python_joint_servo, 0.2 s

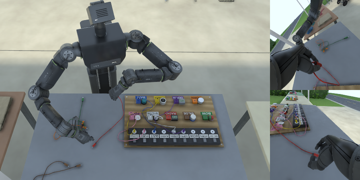R joints 27 51 -38 95 87 -64 -4, 456 -204 94, -41 33 -85, 80 58 -16, 13, tips 15 21 91, 14 58 92, 6 36 63, -9 34 56, -18 32 50. L joints 69 38 -71 131 79 -68 5, 340 -3 262, -2 1 -100, -7 100 1, 2, tips 12 -28 104, 15 -48 106, 5 -38 53, -8 -35 47, -18 -35 43. Torso joints 812. Base. Camera 1162 -169 1436, -57 21 -79, 31 95 3
right.servo_j([0.463, 0.891, -0.658, 1.663, 1.522, -1.123, -0.067])
right.gripper.move(0.013)
right.move_thumb(0.015, 0.021, 0.091)
right.move_index(0.014, 0.058, 0.092)
right.move_middle(0.006, 0.036, 0.063)
right.move_ring(-0.009, 0.034, 0.056)
right.move_little(-0.018, 0.032, 0.050)
left.servo_j([1.211, 0.658, -1.244, 2.294, 1.386, -1.194, 0.081])
left.gripper.move(0.002)
left.move_thumb(0.012, -0.028, 0.104)
left.move_index(0.015, -0.048, 0.106)
left.move_middle(0.005, -0.038, 0.053)
left.move_ring(-0.008, -0.035, 0.047)
left.move_little(-0.018, -0.035, 0.043)
torso.move(0.812)
base.move(0.000, 0.000, 0.000)

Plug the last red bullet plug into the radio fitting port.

right.servo_j([0.451, 0.836, -0.693, 1.593, 1.412, -1.008, -0.411])
right.move_index(0.014, 0.057, 0.092)
right.move_middle(0.005, 0.036, 0.062)
left.servo_j([1.187, 0.657, -1.271, 2.299, 1.347, -1.181, 0.061])
left.gripper.move(0.000)
left.move_thumb(0.014, -0.042, 0.100)
left.move_index(0.016, -0.034, 0.100)
